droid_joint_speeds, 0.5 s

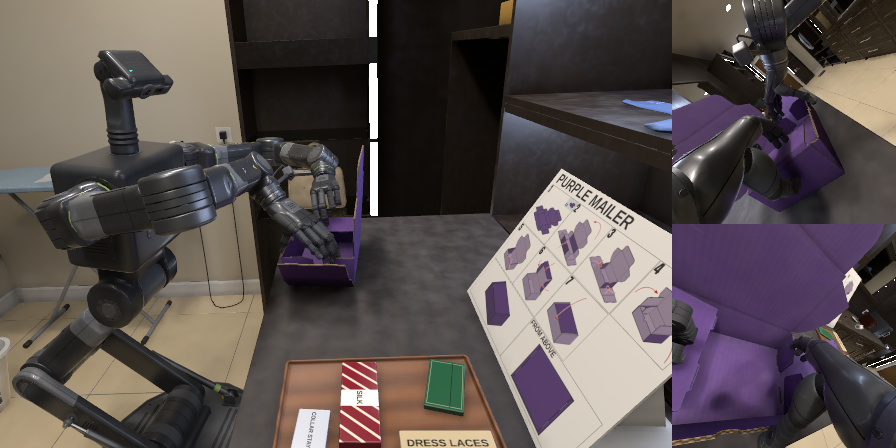R joints 112 24 -99 117 63 -100 115, 471 -74 57, 10 -5 -99, 91 -40 11, 96, tips 15 -23 117, 21 123 113, 4 119 117, -12 115 117, -28 112 97. L joints 86 57 -78 105 131 -41 -63, 483 96 66, 22 -46 -86, -2 88 -47, 55, tips 15 -12 125, 24 -83 125, 6 -81 125, -10 -40 66, -21 -39 59. Torso joints 228. Base. Camera 665 -903 484, -14 91 -39, 99 13 -4

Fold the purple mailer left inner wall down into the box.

[0.00, 0.02, 0.00, 0.00, 0.00, 0.01, -0.03, 0.00, 0.000, 0.003, 0.000, 0.000, 0.000, 0.000, 0.000, 0.000, 0.000, 0.000, 0.000, 0.000, 0.000, 0.000, 0.000, 0.01, -0.01, -0.01, 0.00, -0.03, 0.00, 0.02, 0.44, 0.000, 0.000, 0.000, 0.000, 0.000, 0.000, 0.000, 0.000, 0.000, 0.000, 0.000, 0.000, 0.000, 0.000, 0.000, 0.000, 0.000, 0.000, 0.000]
